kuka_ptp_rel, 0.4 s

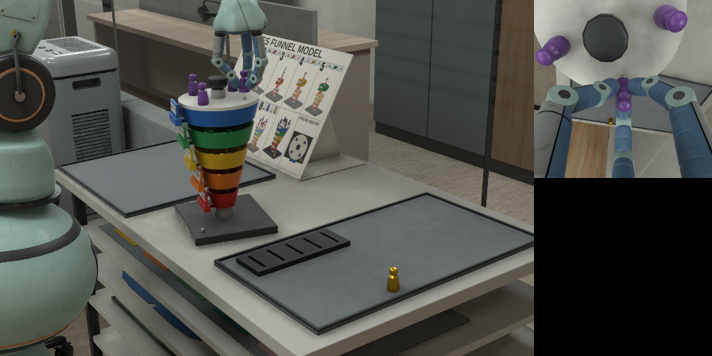R joints 0 2 114 -1 55 15, 391 -5 1069, 2 -1 -100, 97 -25 2, 10, tips 0 -13 145, 11 7 146, -11 7 146. Torso joints 275. Base. Camera -327 -1188 1389, 51 79 -34, 83 -55 -3

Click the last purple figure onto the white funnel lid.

PTP_REL {A1 -0.32, A2 0.89, A3 1.36, A4 -0.30, A5 -2.45, A6 0.60}
GRIP(25.3)
